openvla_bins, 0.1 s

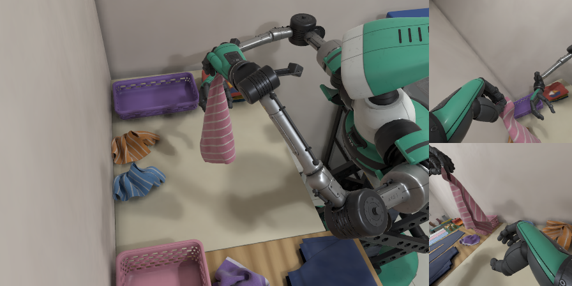R 22 -115 1297, 37 89 -27, -86 21 -47, 42, tips 15 18 124, 21 76 126, 4 76 125, -12 76 122, -27 78 109. L 23 -171 998, -22 22 95, 31 94 -14, 0, tips 15 -49 120, 22 -54 125, 4 -55 124, -12 -51 122, -28 -53 109. Base. Camera 1772, 0 -72 -69

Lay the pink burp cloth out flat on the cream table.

128 128 126 122 133 124 112 128 128 128 128 128 128 128 128 128 128 128 128 128 128 128 128 127 130 128 130 130 0 128 128 128 128 128 128 128 128 128 128 128 128 128 128 128 128 128 128
